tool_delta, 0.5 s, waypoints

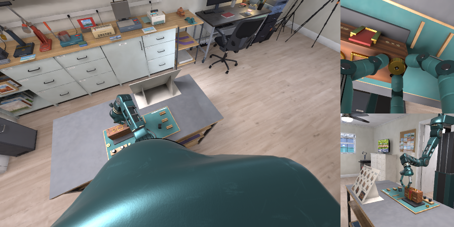R -311 721 341, 1 100 0, 97 -1 26, 29, tips 0 -23 152, 19 11 152, -20 11 152. Base. Camera 858, 0 87 50, 100 0 0

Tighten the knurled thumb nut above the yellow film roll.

R501499499500500437494t500501500i498499500m502498500
